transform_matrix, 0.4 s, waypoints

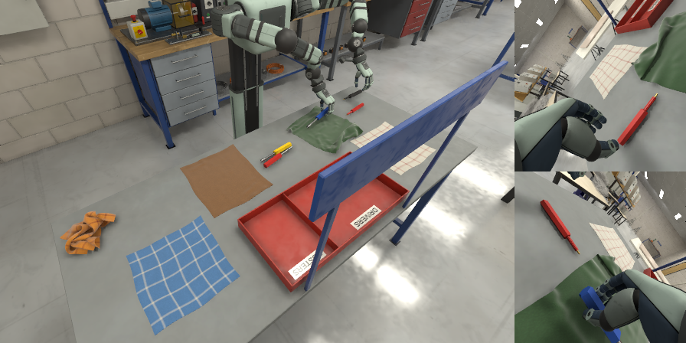R 427 122 37, 0 -1 -100, 97 22 0, 16, tips 13 21 105, 18 48 105, 4 50 106, -11 52 102. L 444 332 112, 0 0 -100, -100 -4 0, 30, tips 13 -18 105, 17 -60 105, 4 -61 105, -11 -61 102. Base. Camera 1146 -794 770, -57 39 -72, 58 82 -1
right matrix: -0.223 0.975 0.003 0.427 0.975 0.223 -0.006 0.122 -0.007 0.002 -1.000 0.037; gripper: 0.016; thumb: 0.013 0.021 0.105; index: 0.018 0.048 0.105; middle: 0.004 0.050 0.106; ring: -0.011 0.052 0.102
left matrix: 0.039 -0.999 0.002 0.444 -0.999 -0.039 0.002 0.332 -0.002 -0.003 -1.000 0.112; gripper: 0.030; thumb: 0.013 -0.018 0.105; index: 0.017 -0.060 0.105; middle: 0.004 -0.061 0.105; ring: -0.011 -0.061 0.102
base: 0.000 0.000 0.000

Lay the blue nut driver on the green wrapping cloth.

right matrix: -0.223 0.975 0.003 0.427 0.975 0.223 -0.006 0.123 -0.007 0.002 -1.000 0.026; gripper: 0.001; thumb: 0.015 0.041 0.099; index: 0.017 0.034 0.100; middle: 0.004 0.044 0.103; ring: -0.011 0.050 0.101
left index: 0.017 -0.061 0.105; ring: -0.011 -0.060 0.102
